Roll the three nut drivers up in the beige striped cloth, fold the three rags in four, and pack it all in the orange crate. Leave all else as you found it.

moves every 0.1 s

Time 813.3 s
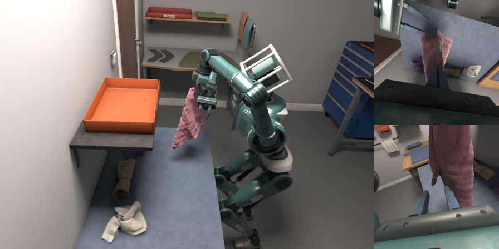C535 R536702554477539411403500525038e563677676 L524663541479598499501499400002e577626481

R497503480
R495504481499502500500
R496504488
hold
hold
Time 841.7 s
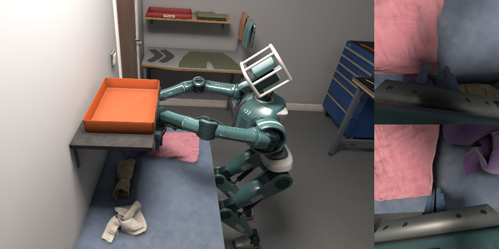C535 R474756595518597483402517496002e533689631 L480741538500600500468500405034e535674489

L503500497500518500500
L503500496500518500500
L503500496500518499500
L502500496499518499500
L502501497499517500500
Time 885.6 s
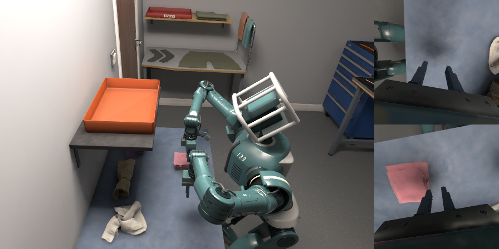C535 R519735507500600491508492401024e539674584 L525730442501600500400501505045e532656370

R501500502 L501500502
B500501500
hold
R500500500
hold
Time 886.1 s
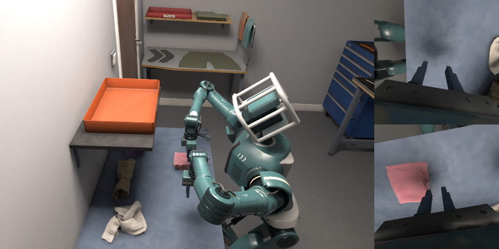C535 R519735507500600491508492401024e539674584 L525730442501600500400501505045e532656370

hold
hold
R494501490498505500500 L487505487500500501500
R489502480497511501503 L473511475500499502500
R486502476496513501500 L467513470500499502500
R485502477496513502500 L467511471500499502497
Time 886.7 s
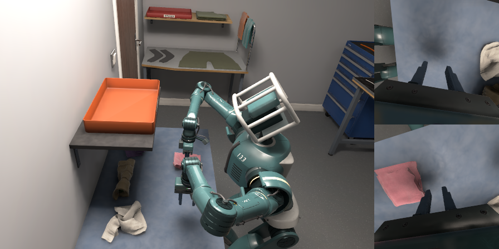C535 R515736500497599488495488401027e535673580 L515734433499600500400499504045e534661363

R485502478496512502500 L467509473500499502500
R485502477496512501500 L465508474499499503500e505509490
R485502478495513501500 L464507475499499503500e503506494
R485502479495513501503 L463506477500499503500e501507496
R484503479496512502500 L461505478
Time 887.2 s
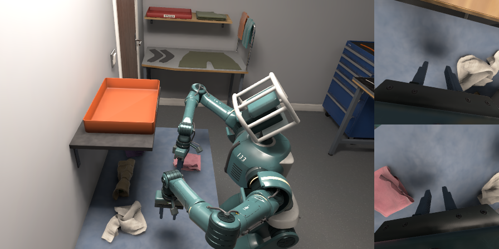C535 R507737488491598481471479406030e527673571 L495738420495600500400495502042e537667357

R483503479496512502500 L461505480500499502497
R482502480496513501500e490497484 L460504482499499503500
R482501481496512501500 L459503484499499503500
R482501480496512502500 L458502486500499503500
R482502480495513502504 L458502487500499503500
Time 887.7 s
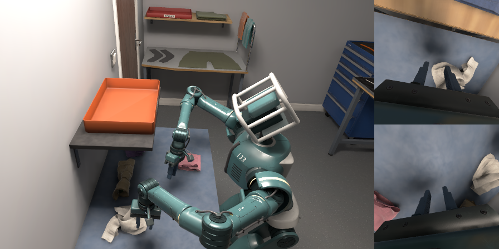C535 R497738477483596478451472418030e521672561 L473740410491600500400491500039e532671360

R481502481495512501500 L458502489500500503500e485505515
R481502482496512501500 L457501492500500503496e482504520
R481502482496513502500 L456501494500499503500
R482502484496512502500 L459501495
R489501491 L476501498
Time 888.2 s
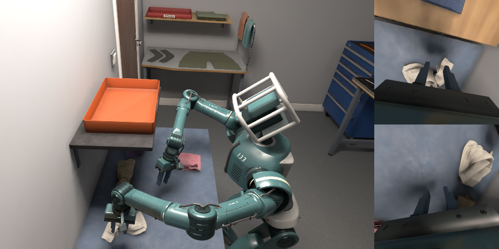C535 R486739467475594475433465434034e516673552 L449741406487599500401487499035e522675371

R496500497499502500500 L492500501
L500499501499500501500
hold
L500500500
L499500500500501500500
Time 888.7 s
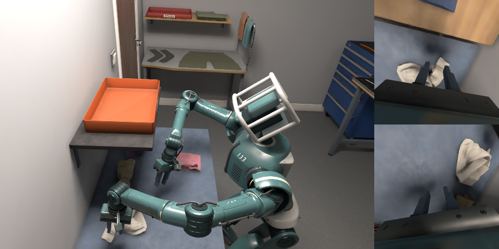C535 R485739466475593475432464436034e516674552 L447741406486599499401486499035e521676373

L496500501500508499500
L493500503499515498500
L492500503499518498500
L492500503499518498497
L492501503498518498500
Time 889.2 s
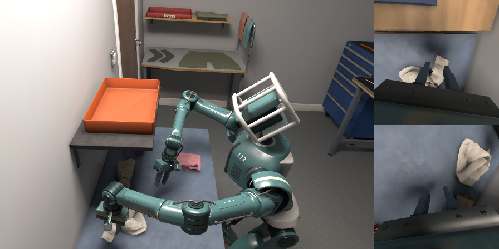C535 R485739466475593475432464436034e516674552 L444741407489599502404489525035e518678377

L492502504498519498500
L493504504499519498500
L494505504499518498500
L495506504498518498500
L496507503498518498500
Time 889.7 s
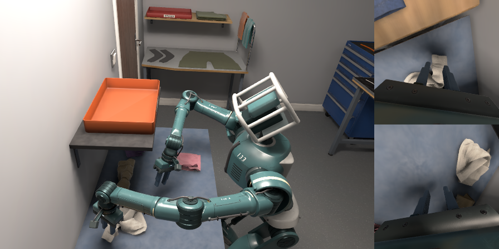C535 R485739466475593475432464436034e516674552 L440743409493600502416493554032e515682384

L497508503499519498500
L497509502499519498497
L498509502498518498500
L500509502498518498500
L500508501499519498500
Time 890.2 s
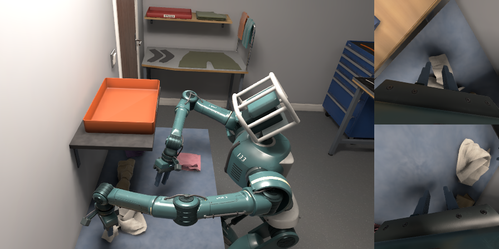C535 R485739466475593475432464436034e516674552 L439748411498600501443498582029e512687390

L500509501499518498500
L500510501499514499500
L500509500499510499500
L500509500499506499500
L500509500
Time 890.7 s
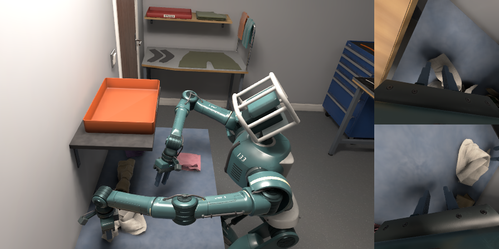C535 R485739466475593475432464436034e516674552 L439753411500600500465500594029e511690393

L500505500
hold
hold
L500503500
L500506500
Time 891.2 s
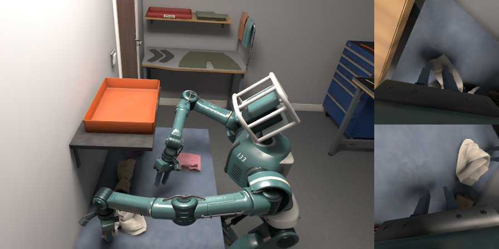C535 R485739466475593475432464436034e516674552 L439756411500600500465500594029e511691393

L500508500
L500507500
L500504500
L500501500500500500497
hold
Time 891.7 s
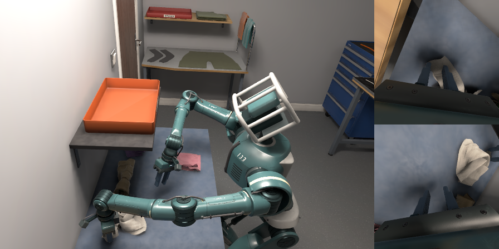C535 R485739466475593475432464436034e516674552 L439758411500600500465500594026e511693394

hold
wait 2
L500501500
L500502500
L500503500
L500503500
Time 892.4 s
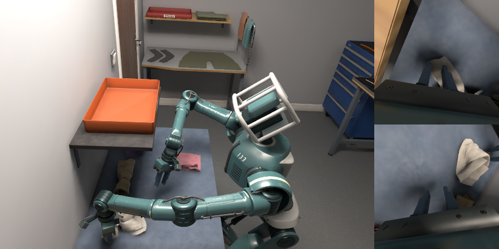C535 R485739466475593475432464436034e516674552 L439759411500600500465500594026e511693394

hold
L500503500
hold
hold
L500503499500500500497
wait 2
L500503499
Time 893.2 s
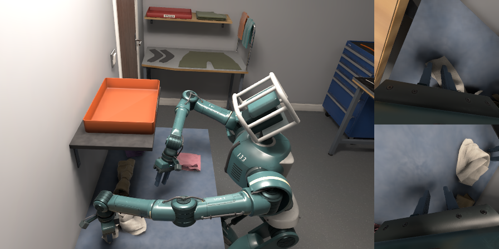C535 R485739466475593475432464436034e516674552 L439759411500600500465500594023e511693393

L500503499500500500496
hold
L500504499
hold
L500503499499500500496
hold
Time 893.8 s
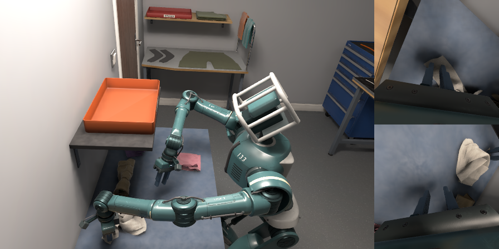C535 R486739466475593475432464436034e516674552 L439759411500600501465499594015e511693393

hold
hold
L501504499499500499497
hold
hold
L500503499500500500500
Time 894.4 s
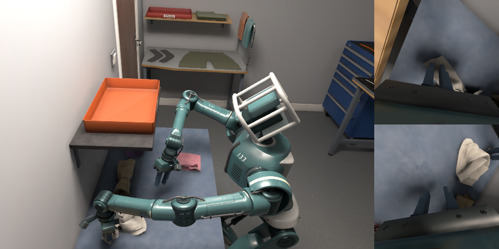C535 R485739466475593475432464436034e516674552 L439759411500600500465500594013e511693394

L500503499500500500494
L501504499500500500494
L501503499
L500503499499500500495
hold
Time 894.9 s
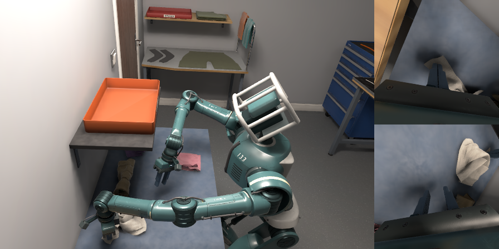C535 R485739466475593475432464436034e516674552 L439759411499600500465500594000e511693393

hold
hold
L500504500
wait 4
L501497499
L502491497500500499515
L502489495
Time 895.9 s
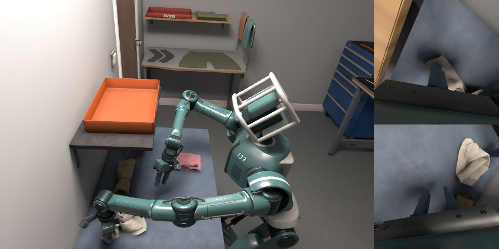C535 R485739466475593475432464436034e516674552 L439758411500600500465500594000e511692392

L502492495500500500530
L502495495
L502496494
L501497496
hold
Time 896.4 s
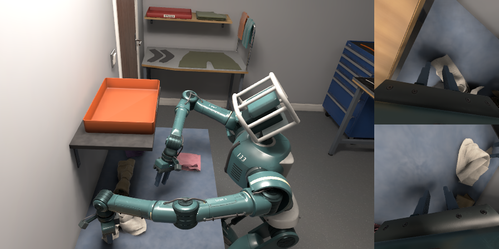C535 R485739466475593475432464436034e516674552 L440754408500600500465500594030e512690389

hold
L500500497502500501510
L500500494504500502500
L500502493505499502500
L500504495505500501500
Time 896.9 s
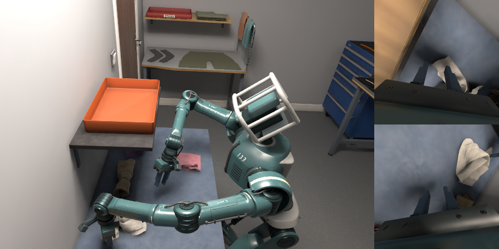C535 R485739466475593475432464436034e516674552 L440754406498600505464495593040e514690385

L500506496
L500507496
L500508498
L500508499
hold
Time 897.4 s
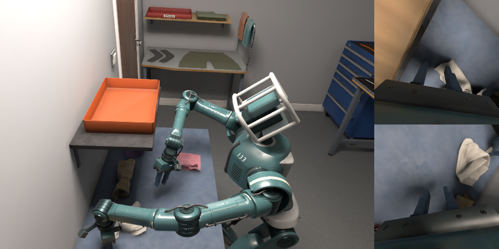C535 R485739466475593475432464436034e516674552 L440758404498600507465492593040e514692384

hold
L500500500
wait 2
L500501500
L500502500
L500502500
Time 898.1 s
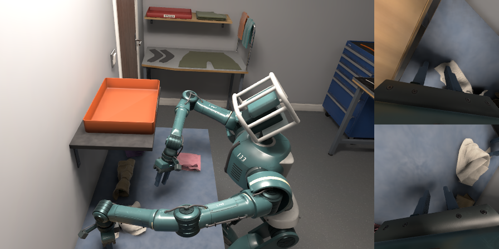C535 R485739466475593475432464436034e516674552 L440759404498600507465492593040e514693384

L500502500
L500502500
L500503500
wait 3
L500503500500500500496
L499502501501500501500
L499502503502500501493
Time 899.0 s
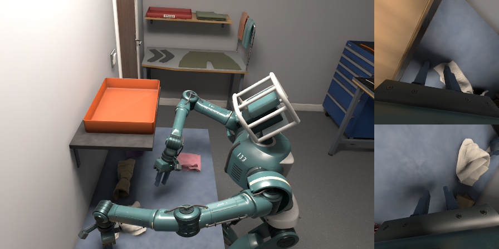C535 R486739466475593475432464436034e516674552 L440759404497600507465492593037e514693384

L498502504
L499502504501500500494
L499502505502500501500
L499502504502500501493
L499502504502500501500
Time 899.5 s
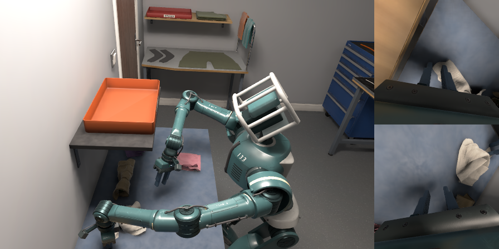C535 R486739466475593475432464436034e516674552 L439759405496599509465490593020e514693384

L498502504502500501496
L498502504503500501500
L499502504503500501494
L499502504503500501500
L499502504504500501494
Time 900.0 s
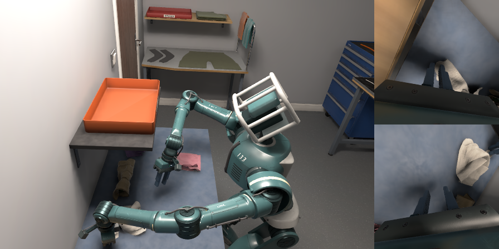C535 R485739466475593475432464436034e516674552 L439759406495599513465486592012e514694383

L498502505505500502494
L499502503504500502500
L499502502
L499502502501500500495
hold
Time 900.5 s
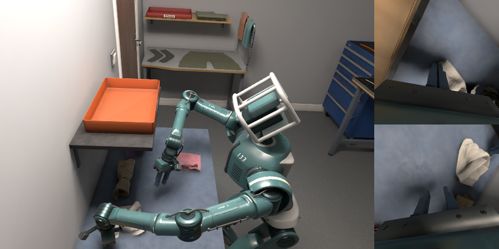C535 R486739466475593475432464436034e516674552 L438759408493598518465480592002e515694381

hold
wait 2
R505497504496503498500 L500490502
R510493508492506495500 L502479502499499500500
R512491510491506494500 L504472499496496500500
R512491509491506494500 L506473498494493500500
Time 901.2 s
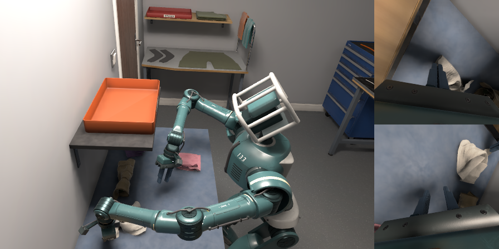C535 R489737469478592468426462444034e519675559 L439751408492598516463482591001e516690380

R512491509491507494500 L509475498493492500500
R512491510491507494500 L512476500493493500500
R512491510491506494500 L515478500493493500500
R511492509492506495500 L516481499494493500500
R507495505495504497500 L510489499496496499500
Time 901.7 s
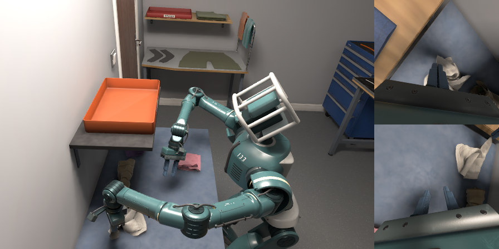C535 R496732474483587455416463461034e525678571 L446739408491600502450494587001e519680374

L503497500
hold
hold
B499500500
L500500500 B490500500
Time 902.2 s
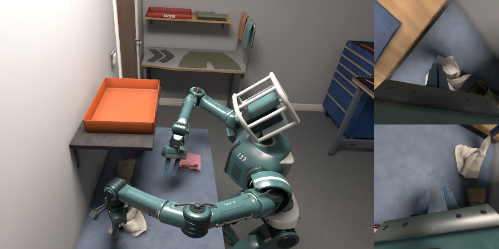C535 R496731474483587453415463462034e526678572 L447738408491600500449495586001e520679375

B475500501
L502498500500500501500 B462499501
B455499501
B457499501
B468500501
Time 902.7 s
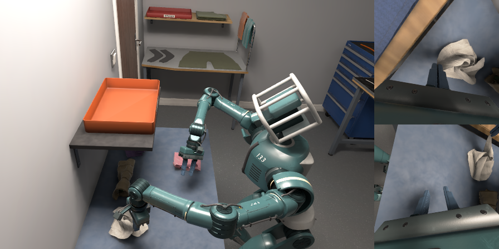C535 R518731474483587454415463462034e545678572 L469738408491600500449495586001e540679374

B485500501
hold
hold
hold
hold
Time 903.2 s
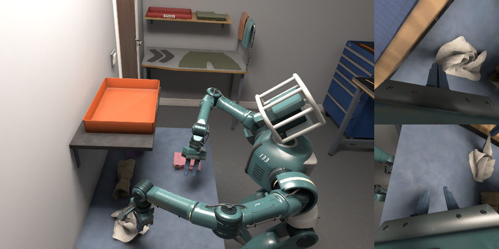C535 R519731474483587453415463462034e549678572 L471738407491600500449495586001e543679374

hold
R501496503497501497500 L517497503501495500500
R503493505494503495503 L535492507502489501500
R504491506493503495500 L541487508503488501500
R503491506492503494500 L540486509503488500500
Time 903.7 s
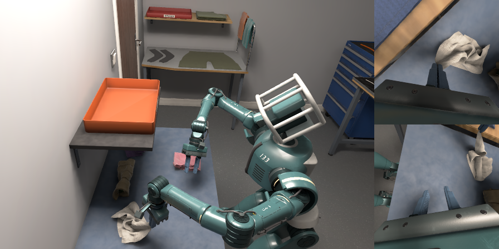C535 R521728476487584447412466468037e552680576 L485734410489599502437492578001e550676365

R502491505492503494500 L537483510503487500500
R503490505493503494500 L535478511502487500500
R503490505493503494500 L533474512502488500500e516483490
R502490504493503494500 L530472513503488500500
R502489504493503494500 L527469512503487500500
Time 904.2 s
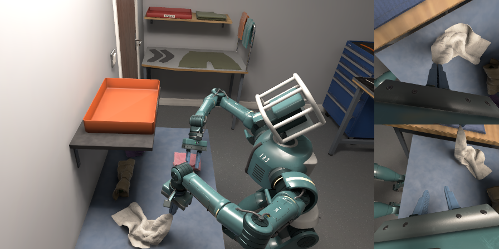C535 R522724479492577437407472477037e557683582 L502722415488599503422489562001e559668358

R502489503493503494500 L524467512503487500500
R502489502492503494500 L520464513502488500500
R501488502492503494500 L517463513502488500500
R501488501493502494500 L515462513503488500500
R501488500493502494500 L512461512503488500500e506480508
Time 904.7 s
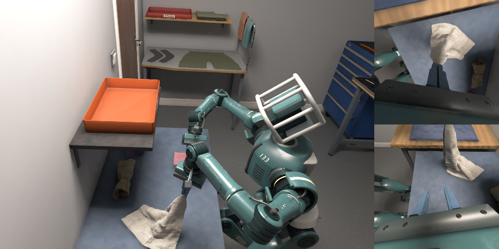C535 R523716480498567426403481486037e561686586 L514700423487599505409486539001e563660359

R501488499493503494500 L509460512502488501500e505478511
R501488498493503494503 L508459512502488501500e504479512
R500488496492503494500 L506459512502488500500e503480514
R499488496492503494500 L504459511502487500500e503480515
R499488496493503494500 L503459511502487501500e504480516
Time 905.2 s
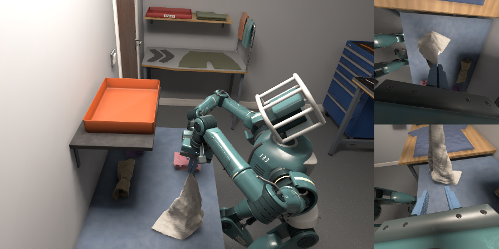C535 R523710478500556417401491494040e562688587 L518677429485599505403484516001e565648366

R499488495493503494500 L501459510502488501500e504481517
R499490493493503494500 L500459509502488501500e503481520
R498491493493503494500 L499461508502489501500e503483519
R499494496 L500476505502493501500e502490512
L500493502e501497504
